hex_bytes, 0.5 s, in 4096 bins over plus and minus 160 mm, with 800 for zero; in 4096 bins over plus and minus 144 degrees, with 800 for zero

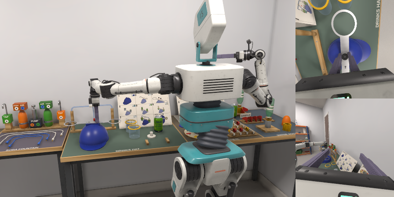R 465 141 1610, -94 7 34, 35 7 93, 128. L -354 553 1528, 0 100 0, 22 0 -97, 25. Base. Camera 693, 0 26 97, 100 1 0

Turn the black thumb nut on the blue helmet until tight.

8008008008008008000007FC8038007FE800921FFF800800800
